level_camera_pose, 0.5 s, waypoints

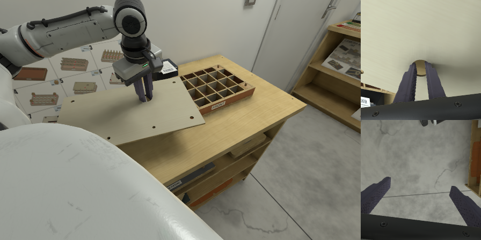R 451 304 -125, 0 100 0, -28 0 96, 128. L -117 337 430, -6 98 21, -68 11 -73, 19. Base. Head 41 46. Camera 466, 0 72 69, 100 0 0
R613576219500600500472500596128 L471584357494598521432511427019 B500500500 E500500

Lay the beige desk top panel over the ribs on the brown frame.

L471584357493598520432511427032 B500500467
